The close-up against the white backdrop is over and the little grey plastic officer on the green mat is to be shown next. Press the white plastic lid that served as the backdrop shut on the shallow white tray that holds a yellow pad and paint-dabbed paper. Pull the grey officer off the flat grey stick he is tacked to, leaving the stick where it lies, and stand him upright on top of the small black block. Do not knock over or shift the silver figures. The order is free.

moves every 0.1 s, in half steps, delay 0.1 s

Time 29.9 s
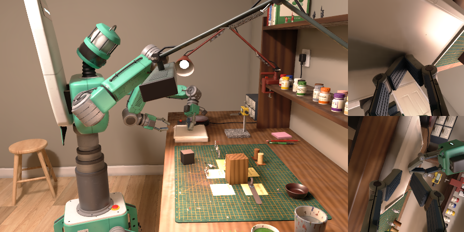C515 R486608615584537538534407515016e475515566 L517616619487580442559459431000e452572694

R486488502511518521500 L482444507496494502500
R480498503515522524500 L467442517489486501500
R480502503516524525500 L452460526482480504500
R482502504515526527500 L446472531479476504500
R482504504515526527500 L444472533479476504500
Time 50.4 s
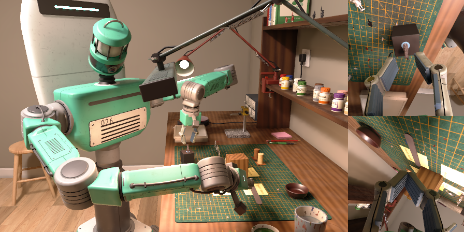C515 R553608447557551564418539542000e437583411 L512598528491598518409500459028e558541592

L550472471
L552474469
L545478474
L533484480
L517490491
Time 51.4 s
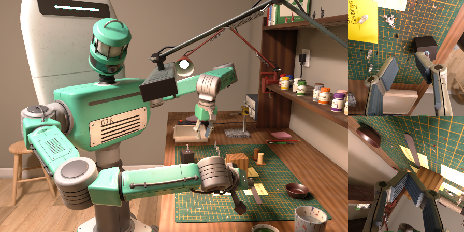C515 R553608447557551564418539542000e437583410 L526592520491598518409500459028e558539591

hold
hold
hold
hold
hold
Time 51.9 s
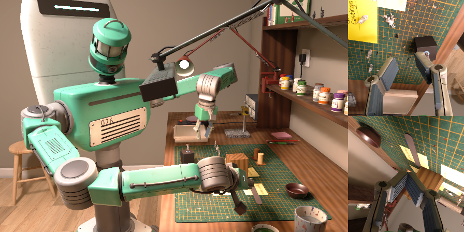C515 R553608447557551564418539542000e437583410 L526592520491598518409500459028e558539591

done
